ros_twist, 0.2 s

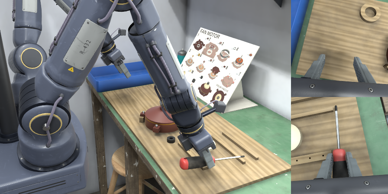R 457 -312 65, 42 -5 -91, -13 -99 -1, 27. L 432 255 146, 50 2 -86, 6 -100 1, 59. Base. Camera 9 -875 568, 38 83 -41, 91 -42 0

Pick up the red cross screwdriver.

right_twist: {linear: {x: 0.000, y: 0.022, z: 0.041}, angular: {x: 0.05, y: 0.11, z: -0.10}}
right_gripper: {position: 0.000}
left_twist: {linear: {x: -0.005, y: -0.054, z: 0.020}, angular: {x: -0.03, y: -0.08, z: -0.11}}
left_gripper: {position: 0.059}
cmd_vel: {linear: {x: 0.000, y: 0.000}, angular: {z: 0.00}}
